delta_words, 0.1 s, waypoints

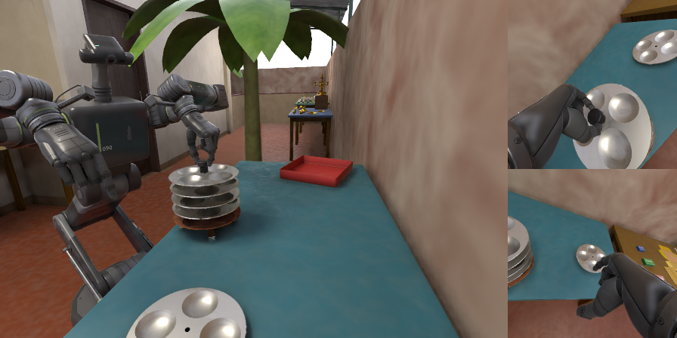R -320 188 512, 12 98 17, 81 0 -59, 56, tips 15 -2 124, 15 95 125, 6 44 74, -10 40 66, -22 39 59. L -149 202 739, -1 100 -1, -86 0 51, 17, tips 14 -24 124, 15 -68 125, 6 -45 63, -10 -42 56, -22 -41 51. Base. Camera 407, -1 30 96, 100 3 0

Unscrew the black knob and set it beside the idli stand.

R right 0 tipaway 0 close 1t500500500i500499500m500500500r500500500l500500500 L near 1 ccw 18 close 14t502481495i503520494m500500500r500499499l500499499 B500500500
